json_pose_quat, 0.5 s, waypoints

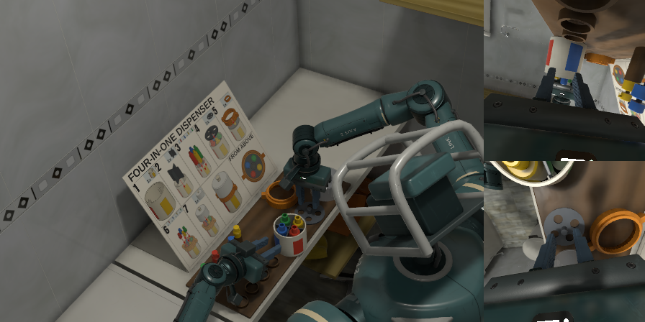R 519 -178 56, -1 0 -100, 92 39 0, 30. L 464 3 76, 13 -94 -33, 99 14 0, 30. Base. Camera -467 706 1450, 60 -42 -68, -64 -76 -9
{"right": {"position": [0.519, -0.178, 0.056], "rotation": [0.002, -0.552, -0.834, 0.001], "gripper": 0.030}, "left": {"position": [0.464, 0.003, 0.076], "rotation": [0.436, 0.534, 0.616, -0.381], "gripper": 0.030}, "base": [0.000, 0.000, 0.000]}

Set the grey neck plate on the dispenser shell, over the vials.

{"right": {"position": [0.518, -0.180, 0.037], "rotation": [-0.002, -0.556, -0.831, -0.001]}, "left": {"position": [0.463, 0.002, 0.076], "rotation": [0.436, 0.534, 0.616, -0.382]}}
